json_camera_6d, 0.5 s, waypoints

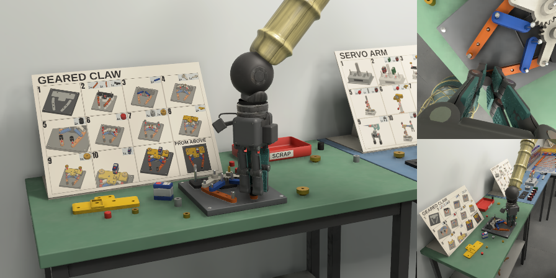R 95 94 1197, 4 97 24, 50 -23 83, 13. Base. Camera 1188, -4 -97 -24
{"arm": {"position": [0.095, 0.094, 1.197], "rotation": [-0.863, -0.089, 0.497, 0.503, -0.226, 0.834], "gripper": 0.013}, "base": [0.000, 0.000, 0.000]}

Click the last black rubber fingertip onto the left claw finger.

{"arm": {"position": [0.095, 0.095, 1.198], "rotation": [-0.863, -0.090, 0.497, 0.503, -0.227, 0.834], "gripper": 0.023}, "base": [0.000, 0.000, 0.000]}
